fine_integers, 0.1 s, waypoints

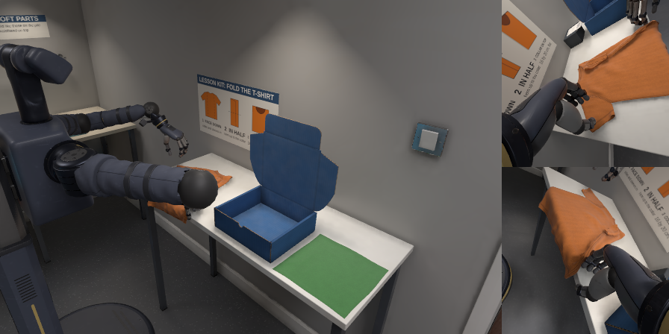R 419 -183 840, -1 -2 -100, 70 71 -2, 37, tips 15 21 124, 21 72 126, 4 72 125, -13 73 121, -28 75 109. L 591 160 917, 2 -3 -100, -47 88 -4, 39, tips 15 -20 124, 21 -74 126, 4 -74 125, -12 -75 122, -28 -77 109. Base. Camera -173 -1077 1549, 64 63 -44, 71 -71 1
41945,-18346,84031,-11953,-29033,287,3667,1485,2067,12406,2117,7247,12559,401,7222,12525,-1279,7343,12149,-2800,7498,10950,59072,15960,91651,-7591,30369,-530,3906,1463,-1975,12432,2146,-7362,12561,388,-7399,12527,-1245,-7486,12188,-2780,-7676,10936,0,0,0

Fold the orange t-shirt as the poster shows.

41963,-18447,84217,-12046,-28907,310,3758,1549,2069,12405,2120,7242,12561,403,7270,12524,-1273,7269,12143,-2794,7482,10950,59308,15571,91635,-7602,30366,-523,4120,1463,-1775,12432,2146,-7562,12561,388,-7499,12527,-1243,-7497,12187,-2780,-7776,10936,-67,0,-2
